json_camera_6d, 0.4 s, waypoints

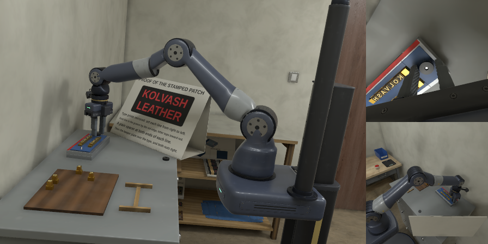R -342 40 1316, -11 96 24, 49 -16 86, 32. Base. Camera 1379, 11 -97 -23
{"arm": {"position": [-0.342, 0.040, 1.316], "rotation": [-0.865, -0.211, 0.455, 0.489, -0.156, 0.858], "gripper": 0.032}, "base": [0.000, 0.000, 0.000]}

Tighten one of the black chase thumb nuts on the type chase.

{"arm": {"position": [-0.343, 0.040, 1.316], "rotation": [-0.907, 0.000, -0.421, -0.407, -0.259, 0.876], "gripper": 0.032}, "base": [0.000, 0.001, 0.000]}
